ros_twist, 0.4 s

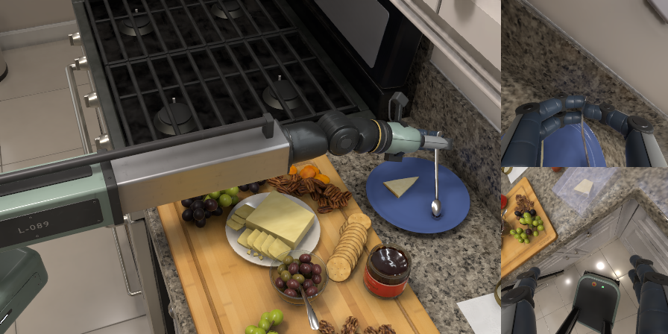R 510 -7 1100, 28 34 -90, 28 -92 -26, 126, tips 0 -75 146, 12 74 147, -12 74 147. L 697 812 1023, 69 64 -34, 70 -48 54, 0, tips 0 6 128, 12 -7 130, -12 -9 129. Camera 717 -99 1788, -30 64 -71, 90 43 1

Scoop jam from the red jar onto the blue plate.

right_twist: {linear: {x: 0.000, y: 0.000, z: 0.000}, angular: {x: 0.00, y: 0.00, z: 0.00}}
right_gripper: {position: 0.126}
right_thumb: {thumb_x: 0.000, thumb_y: 0.000, thumb_z: 0.000}
right_index: {index_x: 0.000, index_y: 0.000, index_z: 0.000}
right_middle: {middle_x: 0.000, middle_y: 0.000, middle_z: 0.000}
left_twist: {linear: {x: 0.055, y: -0.052, z: 0.077}, angular: {x: 0.49, y: 0.22, z: -0.47}}
left_gripper: {position: 0.000}
left_thumb: {thumb_x: 0.000, thumb_y: 0.000, thumb_z: 0.000}
left_index: {index_x: 0.000, index_y: 0.000, index_z: 0.000}
left_middle: {middle_x: 0.000, middle_y: 0.000, middle_z: 0.000}
